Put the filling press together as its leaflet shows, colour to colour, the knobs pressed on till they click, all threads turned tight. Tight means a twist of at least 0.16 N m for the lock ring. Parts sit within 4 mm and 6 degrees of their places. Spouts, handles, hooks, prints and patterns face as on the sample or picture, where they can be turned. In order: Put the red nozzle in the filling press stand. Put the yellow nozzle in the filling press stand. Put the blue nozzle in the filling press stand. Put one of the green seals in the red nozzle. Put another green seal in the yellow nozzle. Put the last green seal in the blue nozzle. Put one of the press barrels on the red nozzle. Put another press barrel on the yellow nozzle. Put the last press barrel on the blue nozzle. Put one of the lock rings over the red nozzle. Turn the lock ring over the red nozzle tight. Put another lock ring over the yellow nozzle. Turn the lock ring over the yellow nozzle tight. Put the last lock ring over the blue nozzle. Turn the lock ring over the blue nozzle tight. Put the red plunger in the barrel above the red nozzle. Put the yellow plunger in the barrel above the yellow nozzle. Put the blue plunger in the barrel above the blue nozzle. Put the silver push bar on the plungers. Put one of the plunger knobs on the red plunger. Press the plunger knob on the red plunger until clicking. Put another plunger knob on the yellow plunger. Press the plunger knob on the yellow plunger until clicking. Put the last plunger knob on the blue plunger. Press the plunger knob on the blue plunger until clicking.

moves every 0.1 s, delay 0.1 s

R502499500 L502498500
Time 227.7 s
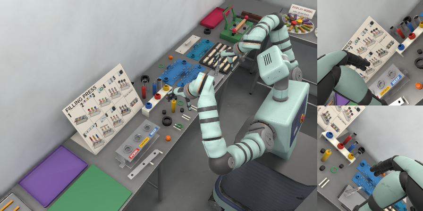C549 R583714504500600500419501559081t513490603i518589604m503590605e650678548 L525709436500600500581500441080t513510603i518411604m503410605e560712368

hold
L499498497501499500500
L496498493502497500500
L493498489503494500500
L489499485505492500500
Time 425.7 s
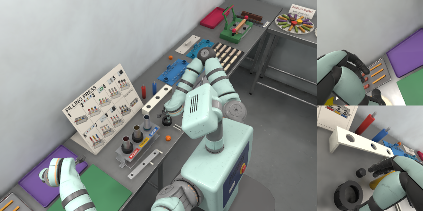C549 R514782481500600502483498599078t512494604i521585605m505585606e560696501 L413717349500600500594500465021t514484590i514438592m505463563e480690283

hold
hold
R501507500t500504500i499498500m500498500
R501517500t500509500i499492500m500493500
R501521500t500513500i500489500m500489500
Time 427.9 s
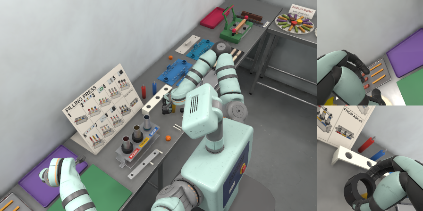C549 R513762480499600502457498590049t513510604i520571606m505572605e577686500 L414717349500600500594500465021t514484590i514438592m505463563e480690283

R473465473500483500500
R467475468500484500500
R465483465500486500500
R467489466500488500500
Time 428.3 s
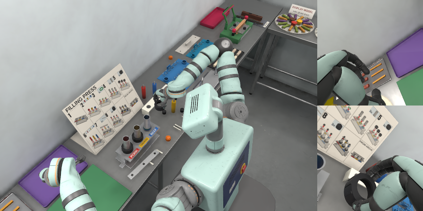C549 R502747470499600502436498577049t512510604i520571606m505572605e574679495 L414717349500600500594500465021t514484590i514438592m505463563e480690283

R471492470500489501500
R480497479500490501500
R488502488499490501500
R495507495499492501500t501514498i499493499
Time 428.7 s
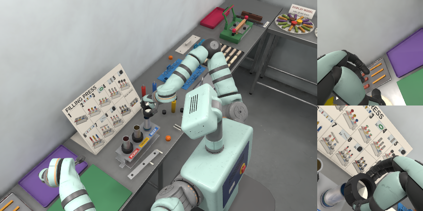C549 R489744457499600502424498565049t512510604i520571606m505572605e560677489 L413717349500600500594500465021t514484590i514438592m505463563e480690283

R500509499500495500500
R502506500500498500500
Rt501512499i500494500
Rt501510499i500496500m500495499
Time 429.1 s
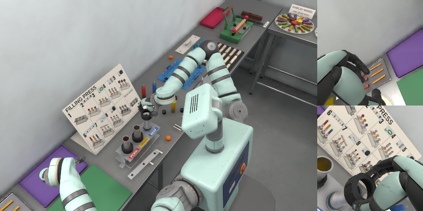C549 R488747455499600502419498558049t512510604i520571605m505572605e559679490 L413717349500600500594500465021t514484590i514438592m505463563e480690283

Rt500508499m500496499
R502500501m500496500
R502506501
R501512501t501510499i499495500
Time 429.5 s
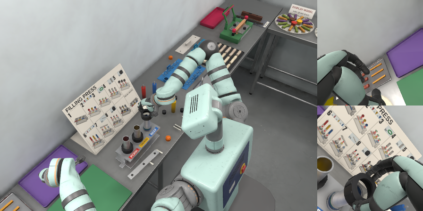C549 R488747455498600501419498558050t512510604i520572605m505572605e559679491 L413717349500600500594500465021t514484590i514438592m505463563e480690283

R501513500t501511499m500494499
R501511500
R502508500
R502506500
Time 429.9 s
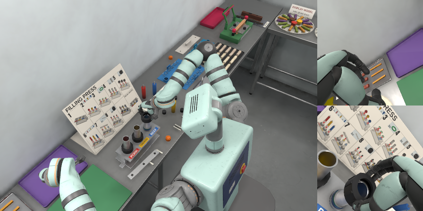C549 R488753455499600502419498558049t512510604i520572605m505572605e556682491 L413717349500600500594500465021t514484590i514438592m505463563e480690283

R502505500
R501504500t501510499m501495499
R501502500
hold
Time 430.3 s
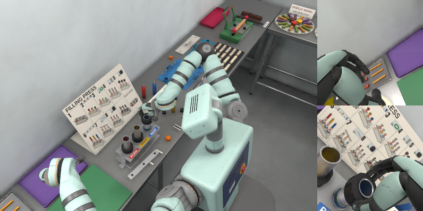C549 R488756455498600502419498558049t513510604i520572605m505572605e555683491 L413717349500600500594500465021t514484590i514438592m505463563e480690283

hold
hold
R502509501
R502519501
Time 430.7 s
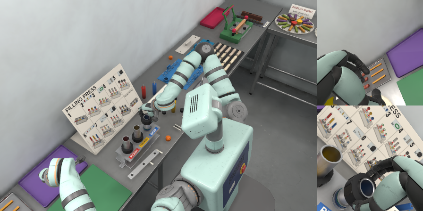C549 R488757455498600502419498558049t513510604i520572605m506572605e555683491 L413717349500600500594500465021t514484590i514438592m505463563e480690283

R501523500
R501522500
R502517500
R502511500500498501500
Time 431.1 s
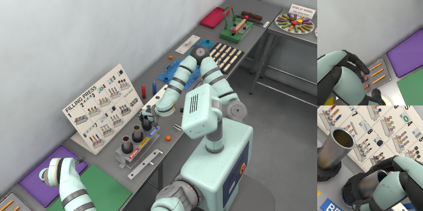C549 R488767455499600501419498558049t513510604i520572605m506572605e550688492 L413717349500600500594500465021t514484590i514438592m505463563e480690283

R502506500500489501500
R501501501500478500500
R501499501500468500500
R502499501499461500500
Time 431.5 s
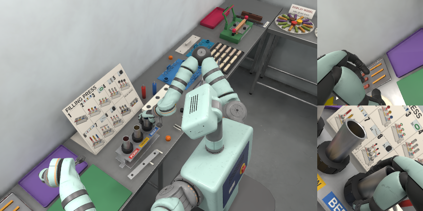C549 R488770455498600501407498538049t513510604i520572605m506572605e553691495 L413717349500600500594500465021t514484590i514438592m505463563e480690283

R502499501499457499500
R502499501500458499500
R501498501500464500500e509491499
R500498500499472501500
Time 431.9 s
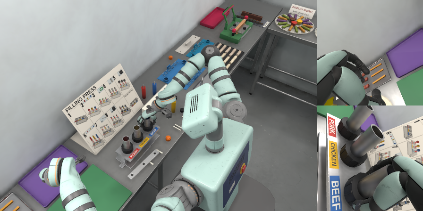C549 R488770456499600500403499477049t513510604i520572605m506572605e564693500 L414717349500600500594500465021t514484590i514438592m505463563e480690283

R500499500499485501500
R500501500
hold
hold
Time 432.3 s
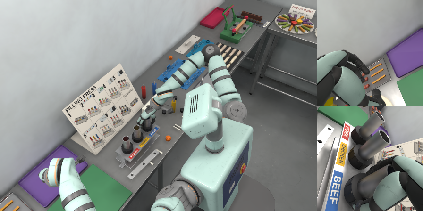C549 R488771456498600499409498459050t512510604i520572605m506572605e564691500 L413717349500600500594500465021t514484590i514438592m505463563e480690283

hold
hold
hold
R503499499500513500500
R503500499500528500500
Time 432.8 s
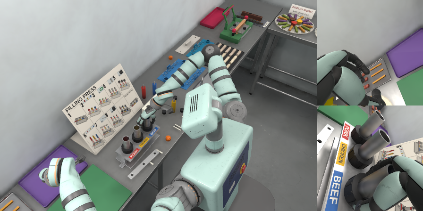C549 R488771456498600499408498461049t512510604i520572605m506572605e564691500 L413717349500600500594500465021t514484590i514438592m505463563e480690283

R502499499500540500500
R501499499500548500500
R501499499500552501500
R501499499500553501500e457493476
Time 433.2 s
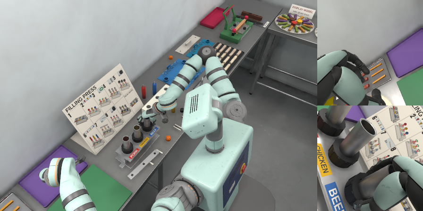C549 R488771456499600500403499523049t512510604i520572605m506572605e560693499 L414717349500600500594500465021t514484590i514438592m505463563e480690283

R501499499500553501500
R501499499501553500500
R501499500501553500500
R501499500500553500500t502509500i500495500m499495500
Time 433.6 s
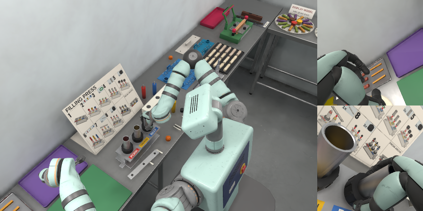C549 R488771455499600501448498586049t512510604i520572605m506572605e542690488 L413717349500600500594500465021t514484590i514438592m505463563e480690283

R501499500500553500500
R501500500500552500500
R501500500500552500500t502512499i499495500m499495500
R501500500500552500500t502513499i499494500
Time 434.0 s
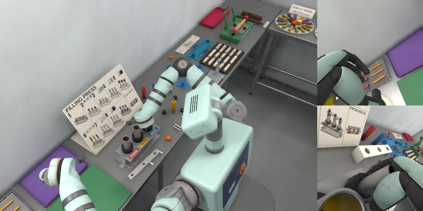C549 R487771455500600502526498597049t513510605i520571605m505572605e530693478 L413717349500600500594500465021t514484590i514438592m505463563e480690283

R501500500500551500500m500494499
R502499500500551500500e492525503
R502500501500552500500t501511499
R502500501500552500500
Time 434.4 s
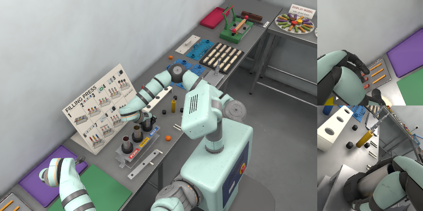C549 R487771455502600501587498549049t514510605i520572605m505571605e525701476 L413717349500600500594500465021t514484590i514438592m505463563e480689283

R502499501500552500500
R502500501500552501500t500512499m500496500
R502500501500551501500i499495500
R503500501500550500500t499511499
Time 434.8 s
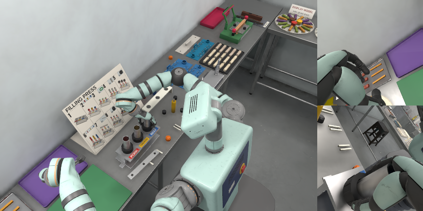C549 R487771455502600500596498472049t514509605i520571605m505571605e528713484 L413717349500600500594500465021t514484590i514438592m505463563e480689283

R503500501500543500500
R502499501500533501500
R502499500500519501500t502514498e511519509
Rm500496499
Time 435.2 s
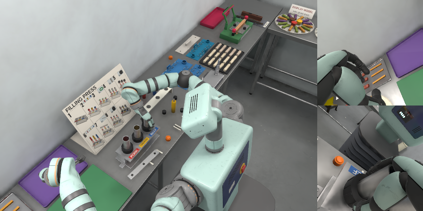C549 R487771456502600499565498424049t511509604i520570606m505571606e537726493 L413717349500600500594500465021t514484590i514438592m505463563e480689283

hold
R502499500500500501500t503513499
R502499500t503511500i500497500m500497500
Rt502508500i500498500m500498500
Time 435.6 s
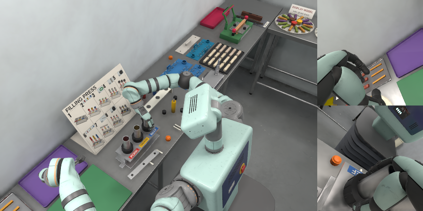C549 R487771456502600498563497422049t512509604i520570606m505570605e538729494 L413717349500600500594500465021t514484590i514438592m505463563e480690283

R502499500500501501500t501503500i500499500m500499500
R502499500500503501500t500500499i500501500m500501500
Rt500499500
R501499500500498500500t500499500i500502500m500502500
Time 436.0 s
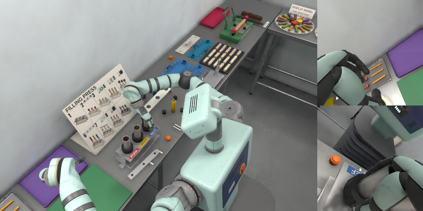C549 R487771456502600498561497420052t511507604i520571606m505571606e539730495 L413717349500600500594500465021t514484590i514438592m505463563e480690283

R501499500500487500500t500498500i500503500m500503500
R501500500501474500500t501495500i500505500m500505500
R501500499501461501500t501496500i500503500m500503500
R501499499500452501500t501498500
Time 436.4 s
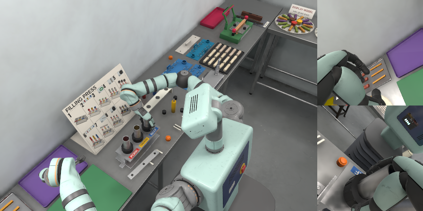C549 R487771456502600499580498440059t512503604i520575606m505575606e535725492 L414717349500600500594500465021t514484590i514438592m505463563e480690283

R502499500500448500500
R502499500500447500500
R502499501500447500500
R502500501500448500500
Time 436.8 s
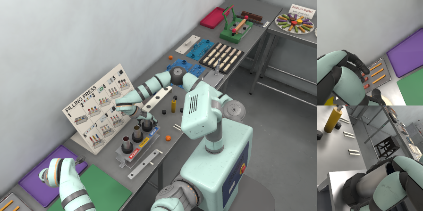C549 R487771455502600501599498515060t512503604i520576606m505576606e526709481 L413717349500600500594500465021t514484590i514438592m505463563e480690283

R501500500500448500500
R501499500500448500500e503481494
R501500500499448500500
R501500501499449500500
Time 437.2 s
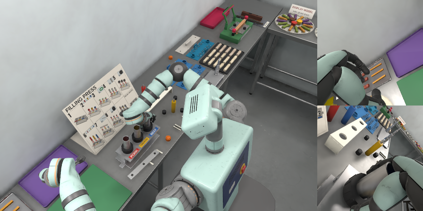C549 R487771456501600502558498581060t512503604i520576606m505576606e526698475 L413717349500600500594500465021t514484590i514438592m505463563e480690283

R502500500500449500500
R501500500500448500500e518490515
R501499500500448500500
R501500500499448500500i500501500
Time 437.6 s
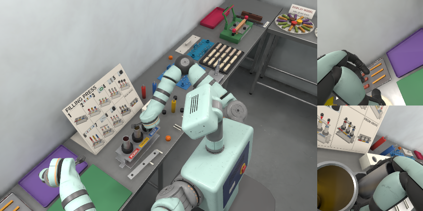C549 R488771456499600503482497598061t512503604i520576606m505576606e532691479 L414717349500600500594500465021t514484590i514438592m505463563e480690283

R501500500499448499500
R501500500499449500500
R501500500499449500500i499500499
R502500501500448500500
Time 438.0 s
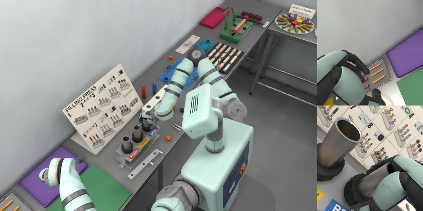C549 R487771455498600501417498556061t512503604i520576606m505576606e546690491 L414717349500600500594500465021t514484590i514438592m505463563e480689283

R502501501499448500500
R502501501499450499500
R501501501499457499500
R500501501499467500500
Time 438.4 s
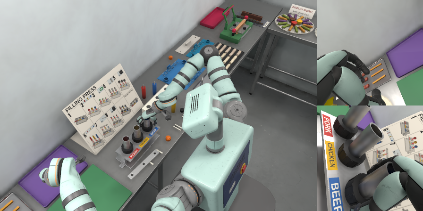C549 R488771455499600501402499482061t512503604i519576605m505576606e562693500 L414717349500600500594500465021t514484590i514438592m505463563e480689283

R500501501499482500500i501500501
R500500501499495500500
hold
hold
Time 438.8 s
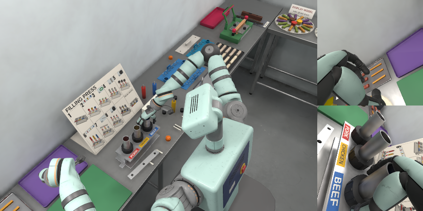C549 R488771455498600499409498459061t512503604i520577606m505576606e564690499 L413717349500600500594500465021t514484590i514438592m505463563e480689283

R501501501500499500500t500504501i500501500m500497500
R500501501500498500500t500506501m500495500
R500500501t500506500
R501500501499502499500t500503500i500501500m500496500
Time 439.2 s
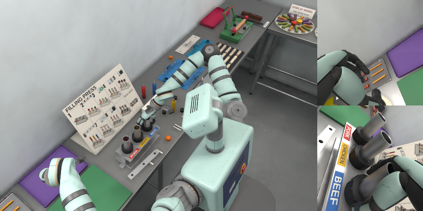C549 R488771455497600500410497457056t512506605i520577606m505572606e564690499 L414717349500600500594500465021t514484590i514438592m505463563e480689283

R502501501499514499500t500499500i499500500m500499500
R502501501500528499500t500505500i499497500m500497499
R501501501500541499500t501510499i499494500m500494498
R500500502500550500500t501512499i500494500m500492499
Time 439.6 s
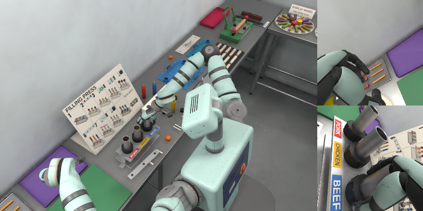C549 R488771455499600500402499482053t513509605i520576606m505573605e563691499 L413717349500600500594500465021t514484590i514438592m505463563e480689283

R499500502500554502500t501512499i500493500m500489499
R500500501500555502500t500512499m500488499e458493477
R500500501500554501500
R501500502500554500500t499513498
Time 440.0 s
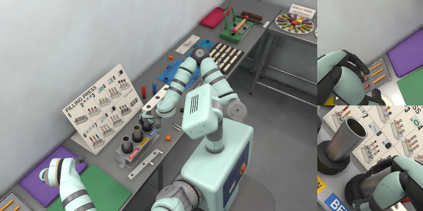C549 R487771455498600501418498557049t514510605i520572606m506572605e551691494 L413717349500600500594500465021t514484590i514438592m505463563e480690283

R502500502500555500500
R502500501500555501500
R503500501500554501500
R503500501500554500500
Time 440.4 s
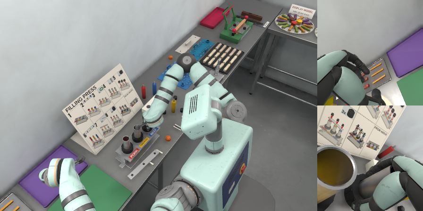C549 R487771456500600502483498599049t513509605i520571606m506571606e535690481 L413717349500600500594500465021t514484590i514438592m505463563e480690283

R503500500500555500500
R503499500500555501500
R503499500500554501500e489523499
R503500499500554500500
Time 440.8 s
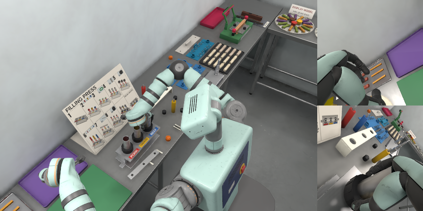C549 R487771456501600502559497581049t514509604i520571606m506570606e527695475 L413717349500600500594500465021t514484590i514438592m505463563e480690283

R503500499499555500500
R503500499499554501500
R503500499500554501500
R503500498500554500500
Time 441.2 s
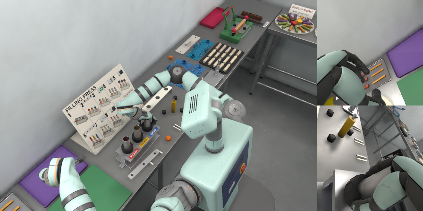C549 R487771456502600500599498515049t513509604i520571606m506570606e525706479 L413717349500600500594500465021t514484590i514438592m505463563e480689283

R503500498499554500500
R502499498499553500500e522541527
R502499499499546499500
R502500499499536499500t498514499i500498500m499492499
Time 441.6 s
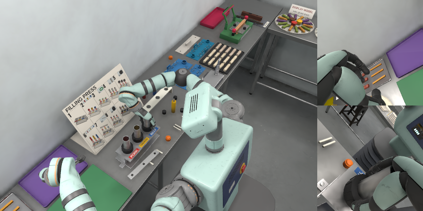C549 R487771456501600499581499441049t514509604i520570606m506570606e533720490 L414717349500600500594500465021t514484590i514438592m505463563e480689283

R501499498500521499500
hold
hold
Rt500516498m500492498
